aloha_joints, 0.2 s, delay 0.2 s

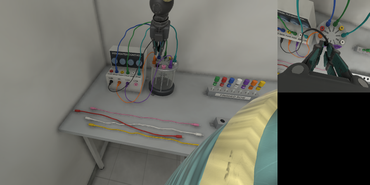R joints 153 0 14 112 -42 -31 74, 749 -144 313, 34 -17 -92, -47 -88 -1, 12. Torso joints 661. Base. Camera 134 133 602, 73 -20 -66, -27 -96 -1
[2.672, 0.002, 0.240, 1.949, -0.733, -0.536, 1.292, 0.11, 0.661, 0.000, 0.000, 0.000]

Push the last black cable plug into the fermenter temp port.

[2.632, -0.016, 0.215, 1.946, -0.746, -0.485, 1.298, 0.00, 0.661, 0.000, 0.000, 0.000]
